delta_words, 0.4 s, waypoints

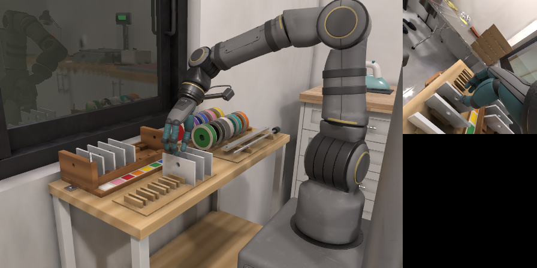R -46 257 702, -3 100 -5, -57 -6 -82, 17, tips 13 25 104, 18 55 105, 3 54 105. Base. Camera 322, 1 30 95, 100 -2 0

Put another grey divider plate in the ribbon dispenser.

R down 25 away 1 tipaway 0 open 1t500500500i500500500m500500500 B500500500
